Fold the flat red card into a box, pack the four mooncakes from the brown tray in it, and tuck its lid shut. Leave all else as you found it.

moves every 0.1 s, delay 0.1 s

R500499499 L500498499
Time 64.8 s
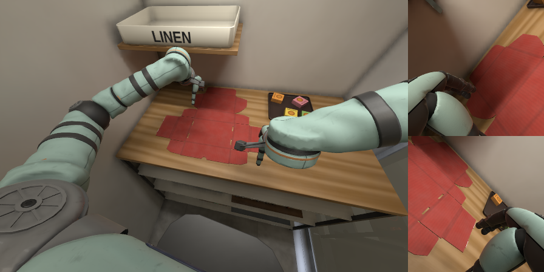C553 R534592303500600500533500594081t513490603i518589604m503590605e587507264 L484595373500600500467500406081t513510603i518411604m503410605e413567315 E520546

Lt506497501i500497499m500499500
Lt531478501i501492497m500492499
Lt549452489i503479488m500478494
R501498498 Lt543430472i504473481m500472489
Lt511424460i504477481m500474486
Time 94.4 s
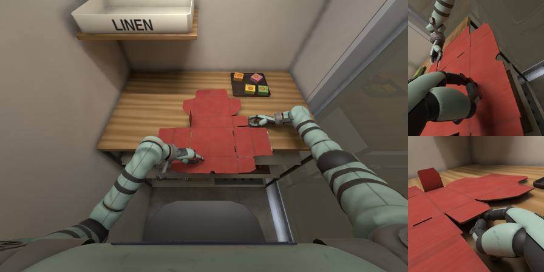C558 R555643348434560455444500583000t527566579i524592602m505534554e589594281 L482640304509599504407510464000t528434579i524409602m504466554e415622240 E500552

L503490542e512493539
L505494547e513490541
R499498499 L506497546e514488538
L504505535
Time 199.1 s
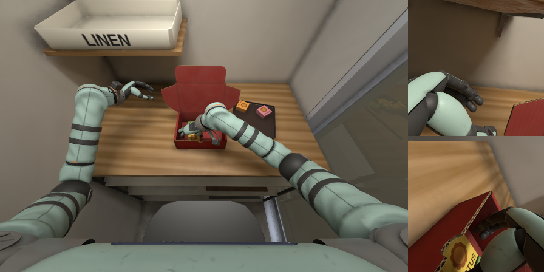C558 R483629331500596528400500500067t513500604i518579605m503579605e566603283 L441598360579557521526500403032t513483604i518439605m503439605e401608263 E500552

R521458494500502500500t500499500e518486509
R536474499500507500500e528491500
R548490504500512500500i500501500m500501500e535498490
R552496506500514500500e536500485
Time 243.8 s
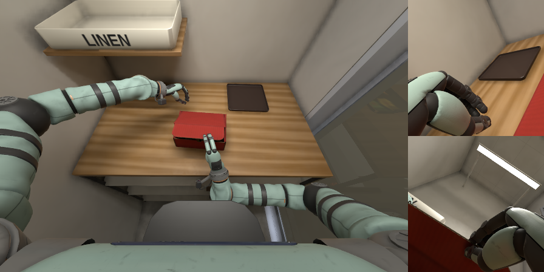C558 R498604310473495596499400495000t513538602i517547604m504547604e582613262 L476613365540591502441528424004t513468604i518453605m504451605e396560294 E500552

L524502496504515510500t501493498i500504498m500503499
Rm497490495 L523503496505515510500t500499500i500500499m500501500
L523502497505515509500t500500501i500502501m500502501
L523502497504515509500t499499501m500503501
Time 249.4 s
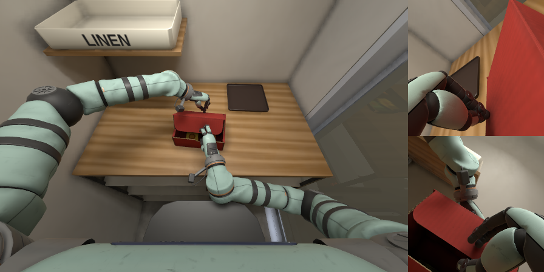C558 R494612318472562574505424565026t512521605i518557605m503562606e578616258 L496615353513599503408513463000t510459603i517462604m503456607e412559302 E500552

L498485483t503500500i501499500m500503498
L498485482t502502500i501498501
L499485482t502503500i502498501m500502499
R500502500 L499491486t501504501i502497501
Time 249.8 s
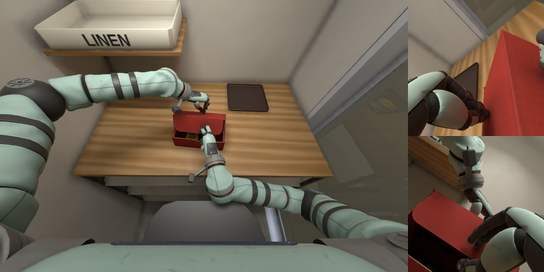C558 R494612318472562574505424565025t512521605i518557605m504560605e578616258 L495609345513599503408514463000t510459603i518461604m502456606e407554301 E500552

R499505499499501500500 L499499491t501503501
R498507499498501500500 L500503494
R498507500498501501500m500503501 L500504495
R498507500 L500504495t501502500
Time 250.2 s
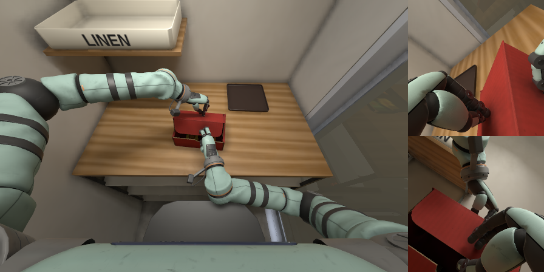C558 R494615318473563573506426566024t512521605i518557605m503558605e577617257 L495609342513599502408513463000t510460603i519461604m503456607e404552300 E500552

R498508500499501500500m500504501 L500504494
R498506500m500505501 L500503495m500502499
R499502500499500500500 Lt500501500i501498501
hold
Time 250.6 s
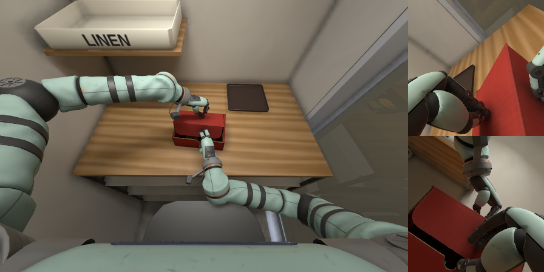C558 R493618318474564573507426567025t512521605i518557605m503559605e575618256 L495610341514599502408513463000t510460602i519461604m502456607e404553300 E500552

Rm500506502 Lm500502499
hold
hold
hold
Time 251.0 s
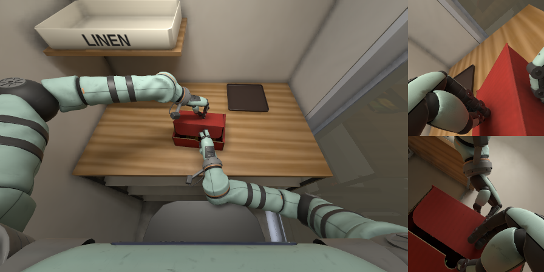C558 R493618318474564572507427568025t512521605i518557605m503559605e575618256 L494610341514599502408513463000t510460602i519461605m502456606e404553300 E500552

Rm500506501
hold
Rm500507501
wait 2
R500501501m500507502 L500502499
R500504501499500500500 L499504498
R500505501e501498503 L499506498
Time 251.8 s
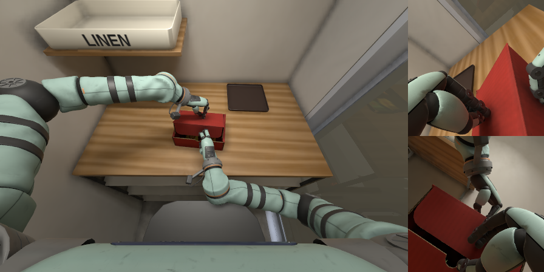C558 R493619318474564572507427568026t512521605i518557605m504561605e576618256 L494611341514599502408514463000t510460602i519461605m502456606e404553300 E500552

R500506501499499500500 L500507499
R500505500m500505501 L500507499
R500502498 L500507497
R499501496 L500507496
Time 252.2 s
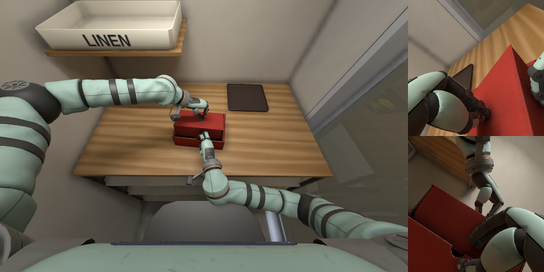C558 R493622317474565571507428569026t512521605i518557605m504561606e576618256 L494613341514599502408514463000t510460602i519461605m502456606e404554300 E500552

R499501496 L499506496
R500500497m500505500 L500505497
Lm501503499
Rm499505500
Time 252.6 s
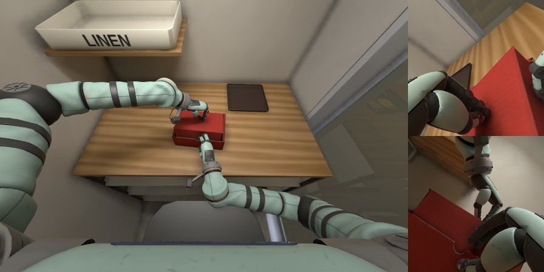C558 R493623316474565571507428569025t512521605i518557605m504561605e576619255 L494615340514599502408514463000t510460602i519460605m502456606e404555300 E500552

L500501498
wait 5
Rm499505501 Lm500502499
hold
hold
hold
hold
Rm500505502
hold
hold
hold
hold
Rm499505501
hold
Rm499506500
hold
hold
hold
hold
Rm500505501
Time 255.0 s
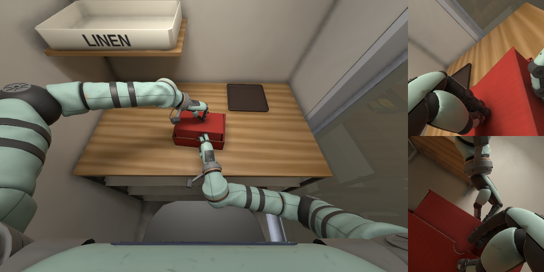C558 R493623316474565571507428569026t512521605i518557605m504561605e576619254 L494615339514599502408513463000t510460602i520460605m502457607e403555300 E500552

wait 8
R499496492 L500504499
R499494483t500497500i500503500m499508501 L499507499
R503492476m500502500e503503488 L499507499
R508489472t500496500i500504500m500498499e508502486 L500507498
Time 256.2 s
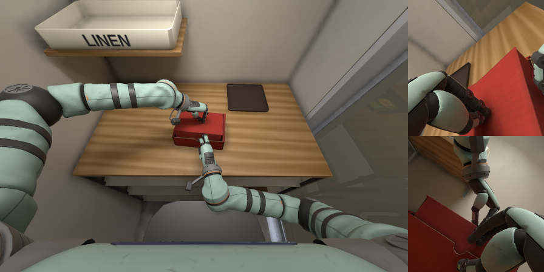C558 R492622312474565571507428569029t512521605i518558605m503566606e576619252 L494616339514599502408513463000t510460602i520460605m502457607e403556299 E500552

R513487469t500494500i500506500m500500499e512502482 L500507498
R515487469m500500499e513501482 L500507498i499500500
R510492480m500501500e508500489 L500508498m501502499
Re502499496 L500508498
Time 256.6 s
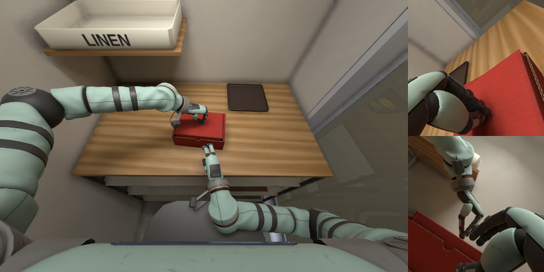C558 R497617299473565571507428569038t512515605i518564605m503566605e581620245 L494619339514599502408513464000t510460602i520460605m502457606e403558299 E500552

L500508498
L500507498i501500500
R500498499 L500505498
R500498499
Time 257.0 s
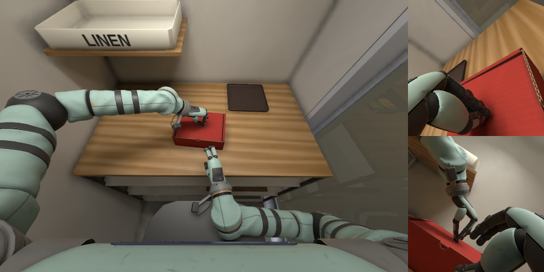C558 R498617298474565571507428569040t512514605i518565605m503566605e582620243 L494622338514599502408514464000t510461602i519460605m503457606e404560299 E500552

hold
hold
L499491499
L498479499m500501500
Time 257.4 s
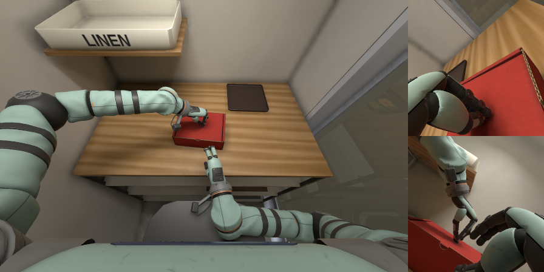C558 R498616298474565571507428569040t512514605i518565605m503566605e581620244 L494621338514599502408513464000t510461602i520460605m503457606e404560299 E500552

L494471498498499500500t500503500i500498500m500500499
L487470497496497500500t500506500i501496501m500498499e488477496
L476471497493495500500t500513501i501489502m500492500
L467472497490494501500t500509501i501491501m499495500
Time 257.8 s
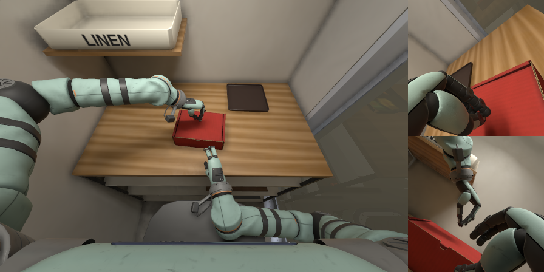C558 R498616298473565571507428569040t512514605i518565605m503566605e581620243 L489610338513599499409512460000t510463602i520458605m503455606e400552298 E500552

L463472496490493501500t501511501i500491500m500492500
L463472496490493500500t501504501i499496500m500497500
L463472497489493500500t501508501i499492500m501492500
L466474497490494500500t501511501i498488500m501489500
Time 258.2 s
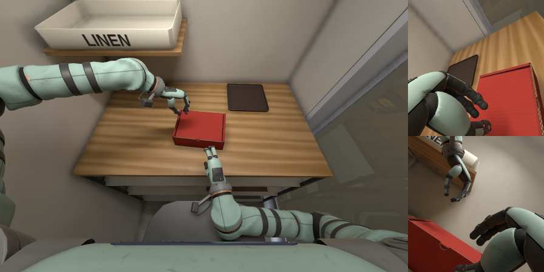C558 R498616298473565571507428569040t512514605i518565605m503566605e582620243 L473598336514598485414505449014t511474603i520449606m503448606e390544291 E500552

L479484497494496501500
L493494498m500493500
Lt501503501m500498500
Li499499500
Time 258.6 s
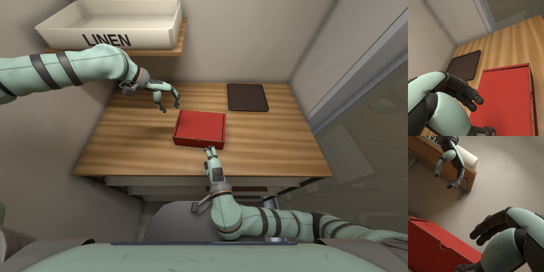C558 R498616298474565571507428569040t512514605i518565605m503566605e582620244 L466593335514597479417500445034t512484604i518438606m503437606e385540286 E500552

Lt501500500
hold
hold
hold
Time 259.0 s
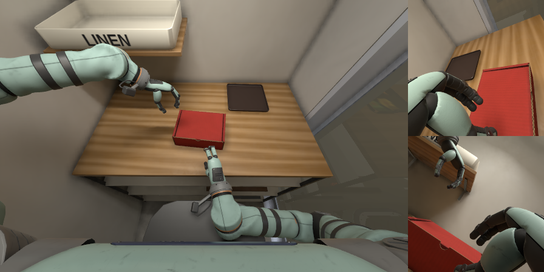C558 R498616298474565571507428569040t512514605i518565605m503566605e581620243 L466593335514597479416500445035t513484604i518437606m503437606e385540286 E500552

hold
hold
hold
hold
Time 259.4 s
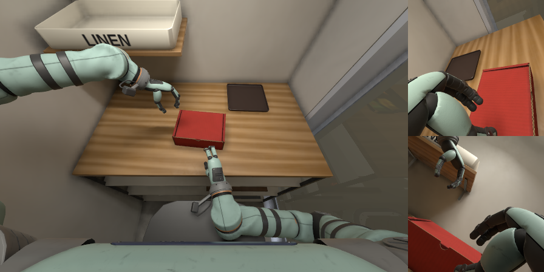C558 R498616298474565571507428569040t512514605i518565605m503566605e581620243 L466593335514597479416500445035t513484604i517437606m503437606e385540286 E500552

done
